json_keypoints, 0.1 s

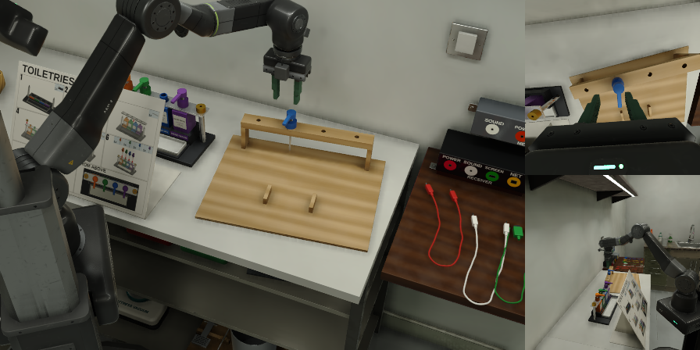R 324 -628 1039, -1 -1 -100, -63 -78 1, 45. Base. Camera -1066 -189 2095, 71 -19 -67, -25 -97 1
{"arm": {"points": [325.3, -626.5, 1158.8, 344.9, -602.3, 1038.3, 304.0, -653.1, 1039.2]}, "base": [0.0, 0.0, 0.000]}

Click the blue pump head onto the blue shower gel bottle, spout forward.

{"arm": {"points": [318.7, -638.8, 1141.5, 338.7, -614.2, 1021.3, 297.2, -664.5, 1021.7]}, "base": [0.0, -0.1, 0.000]}
